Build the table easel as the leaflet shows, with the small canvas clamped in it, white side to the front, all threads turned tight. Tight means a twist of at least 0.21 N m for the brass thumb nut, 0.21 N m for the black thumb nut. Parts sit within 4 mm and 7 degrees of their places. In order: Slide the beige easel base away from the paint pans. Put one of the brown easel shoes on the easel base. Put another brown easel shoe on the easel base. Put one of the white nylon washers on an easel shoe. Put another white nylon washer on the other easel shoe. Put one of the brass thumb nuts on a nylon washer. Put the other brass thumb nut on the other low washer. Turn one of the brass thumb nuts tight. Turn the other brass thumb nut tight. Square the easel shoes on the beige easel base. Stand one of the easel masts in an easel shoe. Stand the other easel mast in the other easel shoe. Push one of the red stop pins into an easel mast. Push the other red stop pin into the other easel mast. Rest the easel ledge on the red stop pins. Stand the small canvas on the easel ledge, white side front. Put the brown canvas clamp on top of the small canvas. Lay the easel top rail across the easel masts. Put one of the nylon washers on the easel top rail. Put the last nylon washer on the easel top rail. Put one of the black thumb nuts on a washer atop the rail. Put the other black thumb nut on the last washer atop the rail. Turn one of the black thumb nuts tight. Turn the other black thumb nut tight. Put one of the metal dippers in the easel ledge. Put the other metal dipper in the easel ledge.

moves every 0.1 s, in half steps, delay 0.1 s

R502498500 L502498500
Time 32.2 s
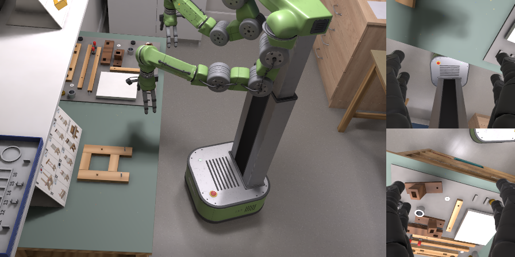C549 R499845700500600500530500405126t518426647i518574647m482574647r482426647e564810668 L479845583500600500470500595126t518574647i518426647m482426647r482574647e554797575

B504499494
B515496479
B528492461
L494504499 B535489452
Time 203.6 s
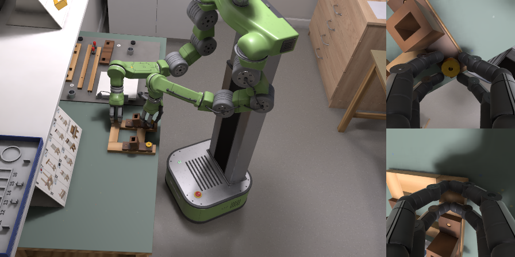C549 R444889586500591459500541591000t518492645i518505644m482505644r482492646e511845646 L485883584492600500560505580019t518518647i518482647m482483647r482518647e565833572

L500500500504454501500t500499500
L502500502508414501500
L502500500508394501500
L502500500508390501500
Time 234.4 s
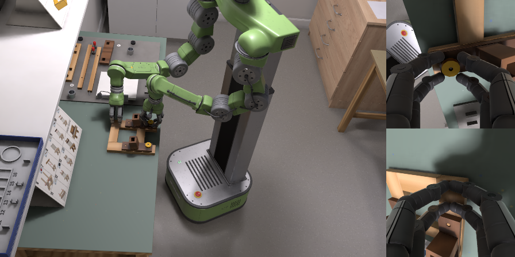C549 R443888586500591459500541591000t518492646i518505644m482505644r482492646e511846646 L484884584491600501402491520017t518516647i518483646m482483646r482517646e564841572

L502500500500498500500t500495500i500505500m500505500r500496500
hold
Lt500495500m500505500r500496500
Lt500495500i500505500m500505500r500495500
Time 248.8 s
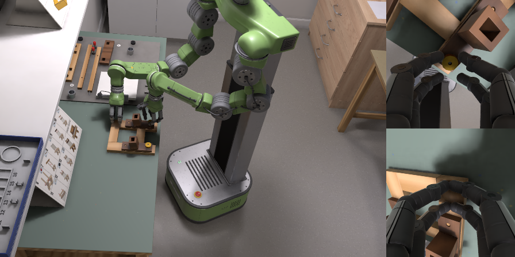C549 R443888586500591459500541591000t518492645i518505645m482506644r482493645e511848646 L485879584491600500437494577019t518518647i518482647m482482647r482518647e563838573

L502500500504464499500
L502502500502464500500
Rt500501499 L502502500502464500500
L502502500504464499500
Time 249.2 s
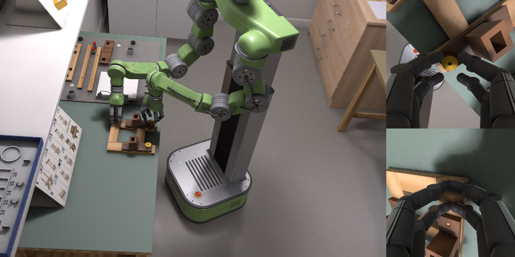C549 R443888586500591459500541591000t518492645i518505645m482506644r482493646e510848646 L484879584491600500419493558019t518518647i518482647m482482647r482518647e563839573

Rm500499500 L500500498504464501500
L502502498502464502500
L502500500502464500500
L502502500504464499500
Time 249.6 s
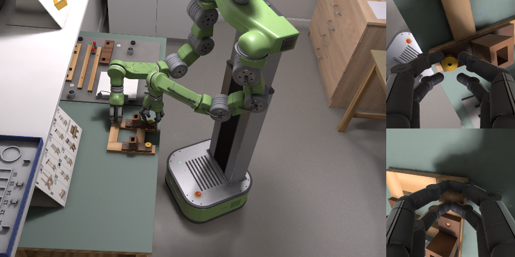C549 R443888586500591459500541591000t518492645i518505645m482506644r482493646e510848646 L484880584491600500406491534019t518518647i518482647m482482647r482518647e563841573

Rt500502500 L500504500504468499500
L500510500502476500500
L502516500500486500500
Rt500502499 L502520500
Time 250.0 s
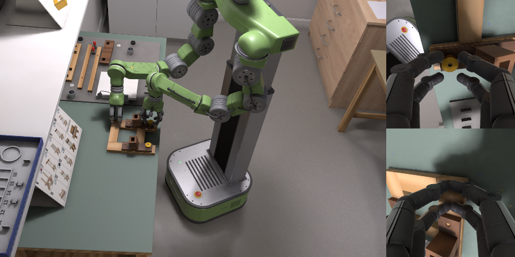C549 R443888586500591459500541591000t518492646i518505645m482506644r482493646e510848646 L484881584491600500401491512019t518518647i518482647m482482647r482518647e562842573

L502514500
hold
hold
hold
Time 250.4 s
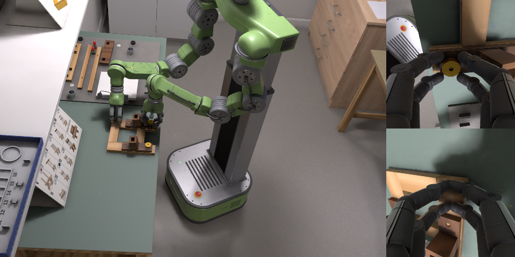C549 R443888586500591459500541591000t518492645i518505645m482506644r482493646e510848646 L485884584491600500401491510019t518518647i518483647m482482647r482518647e563844573

Lt500499500i500501500m500501500r500499500
hold
Lt500494500i500506500m500505500r500495500
Lt500494500m500505500r500495500
Lt500494500i500506500m500505500r500495500
Lt500494500i500506500m500505500r500495500
Rr500504499 Lt500494500i500506500m500505500r500495500
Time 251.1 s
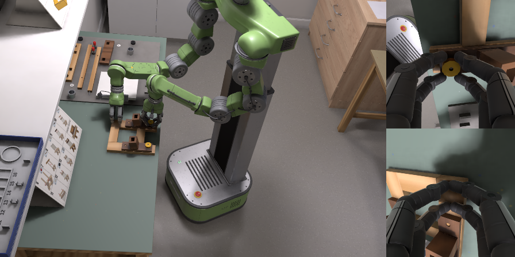C549 R443888586500591459500541591000t518492645i518505645m482506644r482493646e510848646 L485884584491600500401491510008t518512647i518488647m482487647r482513647e563844573

Lt500494500i500506500m500505500r500495500
Lt500500499i500501499m500505500r500499500
Lt500498499i500503499m500501500r500498500
Lt500491496i500511495m500509496r500490496
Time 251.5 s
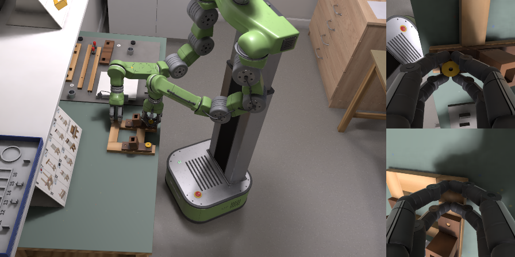C549 R443888586500591459500541591000t518492645i518505645m482506644r482493646e510848646 L484884584491600500401491510001t519508647i518491647m482491647r482510647e563844573

Lt500485493i500519491m500516491r500482491
hold
Lt499486493i500518490m500517491r500484491
Lt499485492i500520489m500518490r500483491
Lt499484492i500522488m500520489r500481490
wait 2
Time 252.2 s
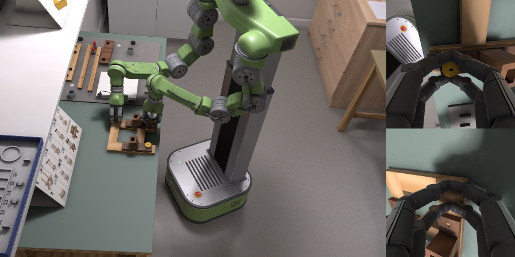C549 R443888586500591459500541591000t518492645i518505645m482506644r482493646e510848646 L485884584491600500401491510000t519505646i518495646m482494645r482505645e563844573

Lt499489494i500516492m500514493r500488494
L500498500500506500500
L500498500498536500500
L500498500494566501500
L502498500494582501500t499489495i500516492
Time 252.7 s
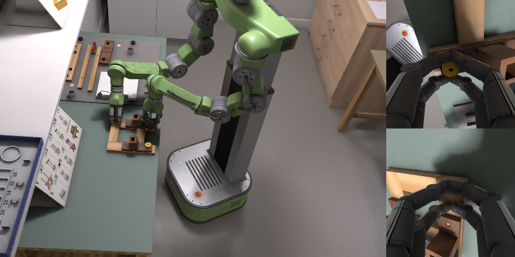C549 R443888586500591459500541591000t518492645i518505645m482506644r482493646e510848646 L484884584491600500404491527000t519505646i518494646m482494645r482505645e563843573

L502498500494580501500t499490496i500514493m500513494r500488494
L502498500496552501500t499491496i500516492
L502500500498520500500t499491495i500520489m500512494r500483491
Lt499490494i500523487m500513492r500480489
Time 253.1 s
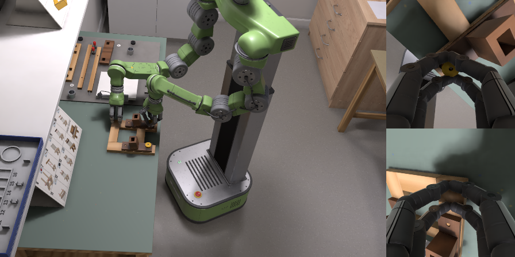C549 R443888586500591459500541591000t518492645i518505645m482506644r482493646e510848646 L485884584491600500425493566000t519501645i518493647m482499643r482507646e564841572

Lt499489493i500525486m500514491r500478488
L502500500500506500500t499488493m500515491
Rr500503498 L502500500496540501500t499489494m500515492
L502500500494568501500
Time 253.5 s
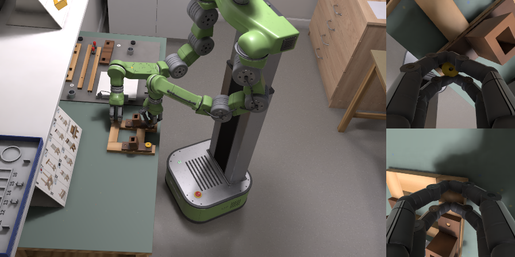C549 R443888586500591459500541591000t518492645i518505645m482506644r482493646e510848646 L485884584491600501429493570000t519500644i518492647m482499643r482508646e564841572

L500500500496554499500
Rr500503499
hold
hold
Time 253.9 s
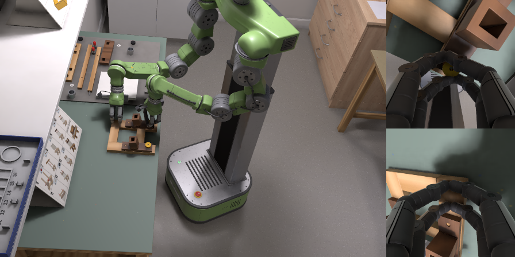C549 R443888586500591459500541591000t518492645i518505645m482506644r482493646e510848646 L485884584492600500452496588000t520497643i518489648m482500643r482509647e564840572

Lt499495497i500526487m500511494r500478489
L500500500500502502500t499504500i500514493m500500499r500489494
Lt499515503i500500497m500488503r500502499
Lt499519504i500494499m500483504r500507500
L499498504500500500500t499520504i500494499
Lt498515503m500491502r500507501
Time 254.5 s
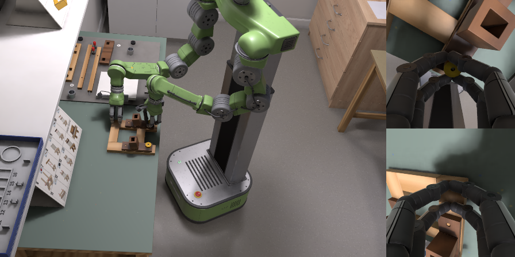C549 R443888586500591459500541591000t518492645i518505645m482506644r482493646e510848646 L485884583491600501453495588002t520507644i518489646m482492645r482511646e564840572

Ri500499500 Lt499504501r500503500
Lt499498500m500499500r500501500
hold
hold
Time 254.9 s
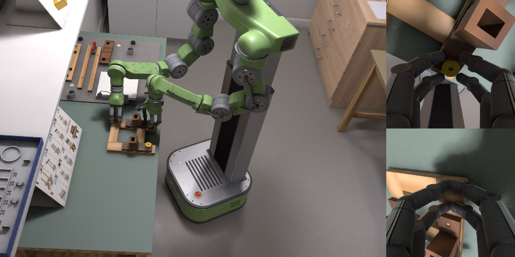C549 R443888586500591459500541591000t518492645i518505645m482506644r482493646e510848646 L484884584491600500453495588019t519519647i518484646m482483647r482517647e564840572

hold
hold
L502500500502470500500
L502500500506438499500
L502500500506424499500
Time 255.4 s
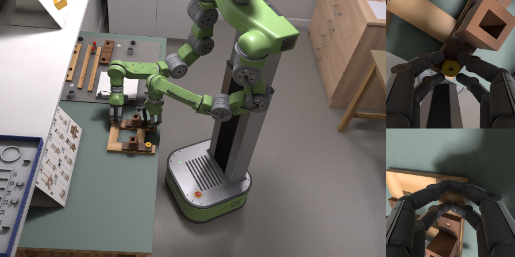C549 R443888586500591459500541591000t518492645i518505645m482506644r482493646e510848646 L484884584491600500446495584017t518517647i518484646m482484646r482517647e564840572

L500500498506424501500
L500500500506424501500
L502500500506430499500
L502498500504454499500
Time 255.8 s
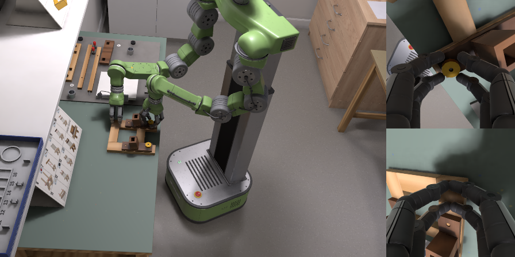C549 R443888586500591459500541591000t518492645i518505645m482506644r482493646e510848646 L484884584491600500410492543017t518517647i518484646m482484646r482517647e563843573

Rr500504499
hold
Lt500497500i500502500m500502500r500497500
Lt500495500i500504500m500505500r500495500
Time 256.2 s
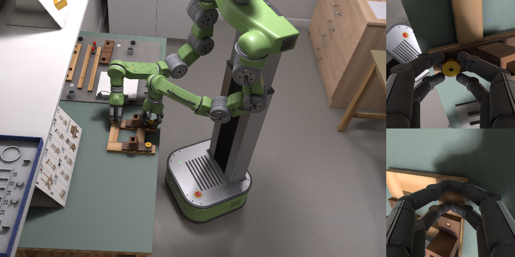C549 R443888586500591459500541591000t518492645i518505645m482506644r482493646e510848646 L484884584491600500403491523017t518517647i518484646m482484646r482517647e563843573

Lt500495500i500504500r500495500
Lt500495500i500505500m500505500r500495500
Lt500495500i500505500m500505500r500495500
Lt500495500i500505500m500505500r500495500
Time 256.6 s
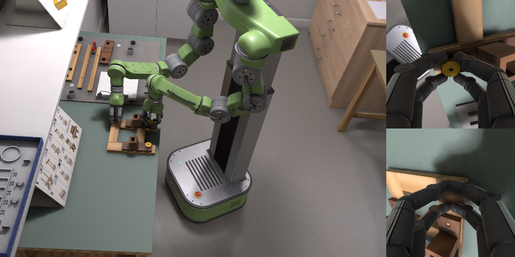C549 R443888586500591459500541591000t518492645i518505645m482506644r482493646e510848646 L484884584491600500403491524006t518511647i518488646m482489646r482512647e563843573

Lt500495500i500505500m500505500r500494500
Lt500500499i500505500m500505500r500494500
Lt500499499i500501499m500502499r500498499
Lt500490495i500513494m500514493r500486493
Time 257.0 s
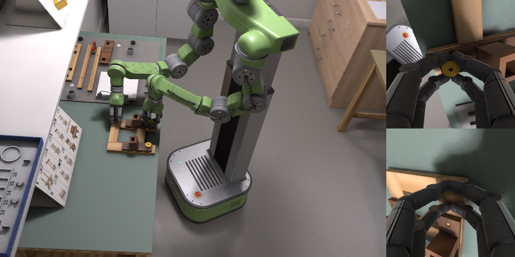C549 R443888586500591459500541591000t518492645i518505645m482506644r482493646e510848646 L484884584491600500403491524000t518508647i518493647m482492647r482508648e563843573

Lt500480490i500524486m500525485r500475484
Lt500475485i500531479m500532478r500467477
Lt500477486
Rr500503498 Li500530480m500530480r500472481
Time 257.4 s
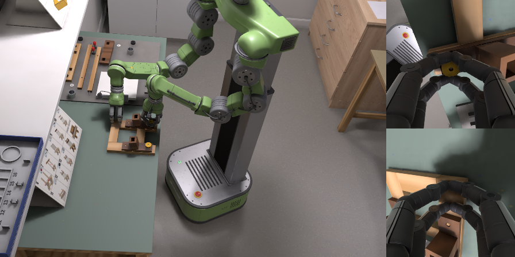C549 R443888586500591459500541591000t518492645i518504645m482506644r482493646e510848646 L484884584491600500403492524000t519505646i518495645m482496645r482503644e563843573

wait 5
L500496500
hold
hold
Rt500502499 L502496500498534500500
Ri500501500m500501500 L502496500494570501500
L502496500492586501500
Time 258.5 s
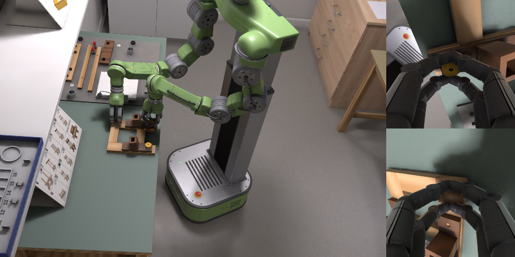C549 R443889586500591459500541591000t518491645i518504645m482505644r482492646e511848646 L484884584491600500406492532000t520503645i518497644m482496645r482502644e563843573

L502498502492580501500
Rm500500501 L500498502496550501500t498482489
L498498502498520500500
Li500532479
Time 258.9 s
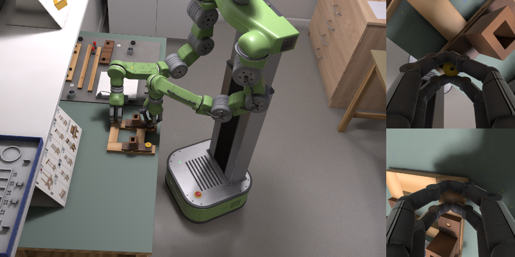C549 R443889586500591459500541591000t518492645i518505644m482506644r482493645e510848646 L485884583491600500434494575000t520501644i518493646m482495645r482504644e564841572

Lt499482489m500531479
L500500502500506500500
Ri500499500 L500500502498534500500
L500500502496560501500
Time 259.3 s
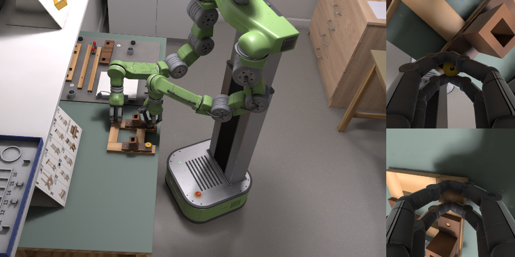C549 R443888586500591459500541591000t518492645i518505644m482506644r482493645e510848646 L485884583491600500437494577000t520501644i518492646m482495646r482504644e564841572

L501500504496548501500i500534478
L501500504r500471481
L500500502
hold
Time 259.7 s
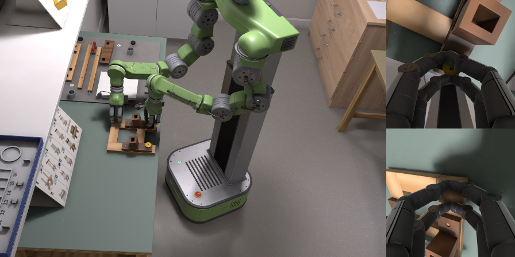C549 R443889586500591459500541591000t518492645i518505644m482505644r482493645e510848646 L485883583491600500462496592000t521499643i518490646m482496645r482504644e564839572

L500500502500504500500
L500500502498524500500
L500502502496542501500
L500502502498532498500r500469480
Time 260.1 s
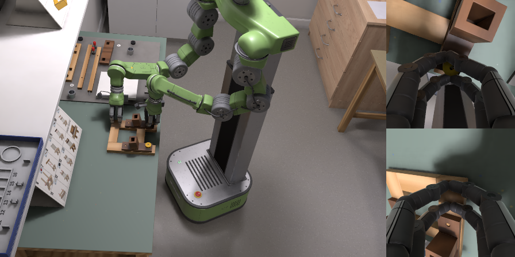C549 R443888586500591459500541591000t518492645i518505644m482505644r482493645e510848646 L484883584491600500472497596000t521499643i518491646m482495646r482505645e564839572

hold
L502502500500502500500
Li500534478
hold
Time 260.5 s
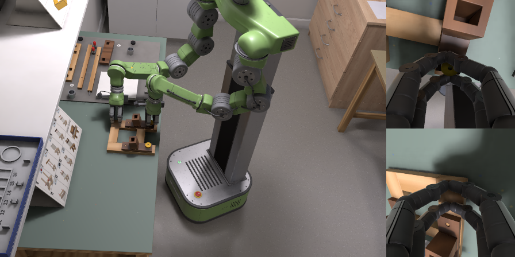C549 R443889586500591459500541591000t518492645i518504644m482505644r482492645e510848646 L484883584491600500482498598000t520498642i518491647m482495646r482505645e564838572

L502502500500504500500
L502502500498520500500
Rr500503499 L502502500496534501500
Rm500501500 L502502500498526500500
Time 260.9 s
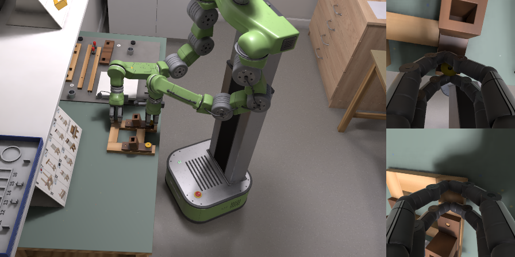C549 R443889586500591459500541591000t518492645i518504644m482505644r482492645e510848646 L484883584491600500491499600000t520497641i518491647m482495646r482505645e564838572

Li500536476
L500500500
Rm500501501
L500500500500504500500
L500500500498520500500
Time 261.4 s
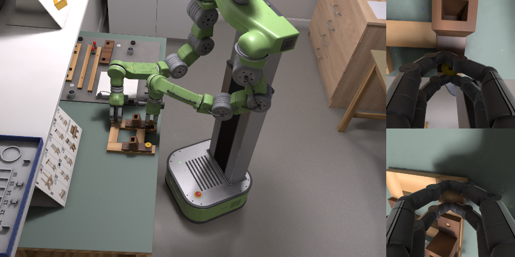C549 R443889586500591459500541591000t518492645i518504644m482505644r482492646e511848646 L485883584491600500499499600000t520496641i518490648m482495646r482505645e565838572

L500500502496534501500
L500500502498526500500t499487492
hold
hold
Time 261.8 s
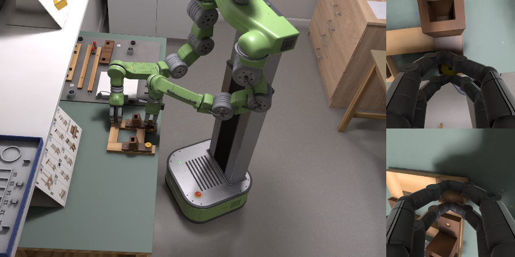C549 R443889586500591459500541591000t518492645i518505644m482505644r482492646e510848646 L485883584491600500516501599000t520496641i518490648m482495646r482505645e565837572

Rm500500501r500504499 L500500502500502500500t499488493i500536477r500470481
Lt499495497i500527483m500522486r500478488
Lt499509503i500509494m500504496r500497498
Lt499519505i500495498m500490500r500510501
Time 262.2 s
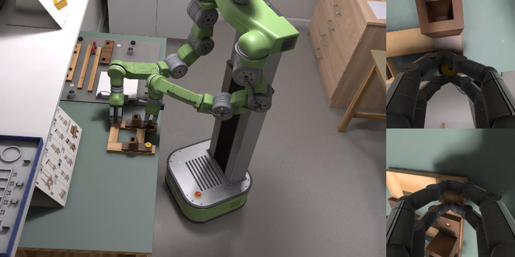C549 R443889586500591459500541591000t518492645i518505644m482505644r482492646e510848646 L485883584491600500517501599000t520496641i518490648m482495646r482505645e565837572

Lt499519506i500494499m500489501r500512502
Lt499517505m500491501
Lt499510503r500509502
Lt500503500r500503500
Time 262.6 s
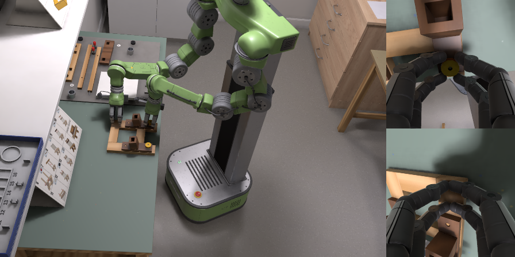C549 R443889586500591459500541591000t518492645i518504644m482505644r482492646e510848646 L484884584491600501517501599013t519515646i518485646m482485646r482514646e565837572

Lt499500500r500501500
Lt500499500
Lt500499500
hold
Rm500501500
hold
Rr500503498
Ri500500501
hold
L502500500
L502502500
Ri500501500
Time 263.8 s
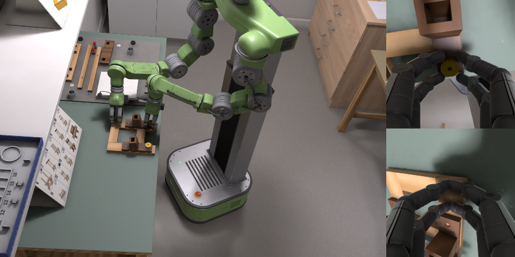C549 R444889586500591459500541591000t518491645i518504645m482505644r482492645e511848646 L484884584491600501517501599017t518517647i518484647m482483647r482517646e565837572

Rt500502499
hold
hold
L502498500502464500500
L502498500506430499500
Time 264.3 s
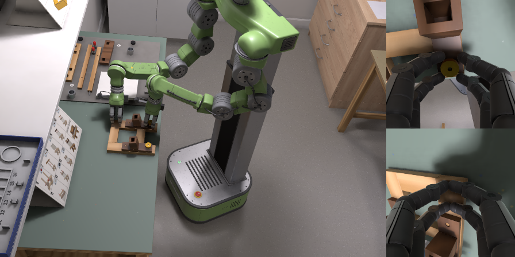C549 R444889586500591459500541591000t518491645i518504644m482505644r482492645e511848646 L484884584491600500515501599017t518517647i518484647m482483647r482517646e565837572

L500500500508416499500
L500500500508414501500
L502500500506414501500
L502500500506414499500
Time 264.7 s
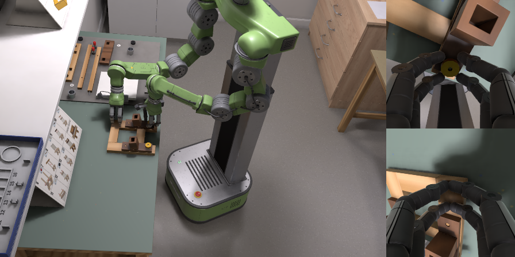C549 R444889586500591459500541591000t518491645i518504644m482505644r482492645e511848646 L484884584491600500455495589017t518517647i518484647m482483647r482517646e564840572

Rr500504499 L502500500508414499500
L500498502508420501500
L502500502504450499500
L502500500502482500500
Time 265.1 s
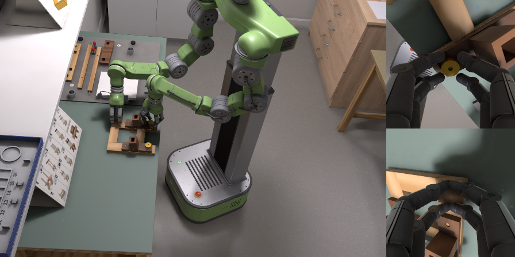C549 R444889586500591459500541591000t518491645i518504644m482505644r482493646e511848646 L484884584491600501413492549017t518517647i518484647m482483647r482517646e563842572

hold
L502498500500500500500t500497500i500503500m500503500r500498500
Lt500495500i500505500m500505500r500496500
Lt500495500i500505500r500495500
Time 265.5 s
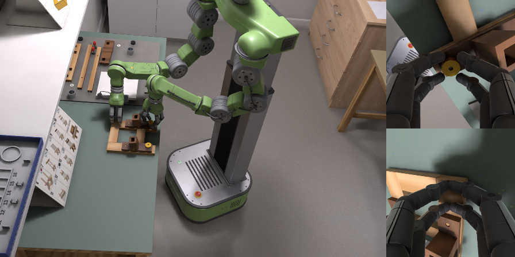C549 R444889586500591459500541591000t518491645i518504644m482506644r482493646e511848646 L485884584491600501412492546014t518515647i518485647m482484647r482516646e563843572

Lt500495500i500505500m500505500r500495500
L500500500t500495500i500505500m500505500r500495500
Lt500495500i500505500m500505500r500495500
Lt500495500i500506500m500505500r500495500
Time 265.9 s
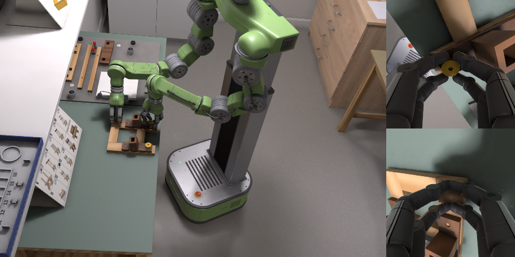C549 R444889586500591459500541591000t518491645i518504644m482506644r482493646e511848646 L484884584491600500412492546003t519510647i518490647m482490647r482511647e563843573

Lt500495500m500505500r500495500
Lt500498499i500503499m500502499r500499500
Rm500500501 Lt500489495i500516492m500515493r500486493
Lt500480489i500528483m500527484r500474485
Lt500481490m500526485
